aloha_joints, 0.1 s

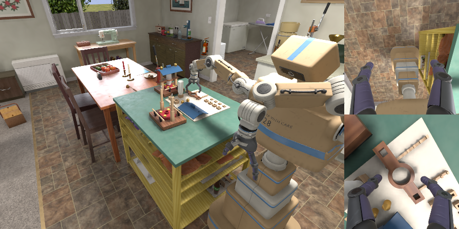R joints 21 109 -107 47 -13 52 -68, -60 -845 56, -11 -14 -98, -79 62 0, 89, tips 0 -53 146, 0 52 147. L joints 139 -11 -126 74 -58 56 -94, 408 42 216, 0 0 -100, 0 -100 0, 126, tips 0 75 146, 0 -74 147. Torso joints 439. Base. Camera 892 342 768, -44 -72 -53, -85 53 -2
[2.430, -0.193, -2.200, 1.286, -1.011, 0.984, -1.639, 1.00, 0.000, 0.075, 0.146, 0.000, -0.074, 0.147, 0.361, 1.907, -1.862, 0.825, -0.224, 0.901, -1.191, 0.71, 0.000, -0.053, 0.146, 0.000, 0.052, 0.147, 0.439, 0.000, 0.000, 0.000]

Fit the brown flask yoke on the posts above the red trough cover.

[2.430, -0.193, -2.200, 1.286, -1.011, 0.984, -1.639, 1.00, 0.000, 0.075, 0.146, 0.000, -0.074, 0.147, 0.369, 1.900, -1.869, 0.824, -0.224, 0.895, -1.190, 0.68, 0.000, -0.050, 0.146, 0.000, 0.050, 0.147, 0.439, 0.000, 0.000, 0.000]
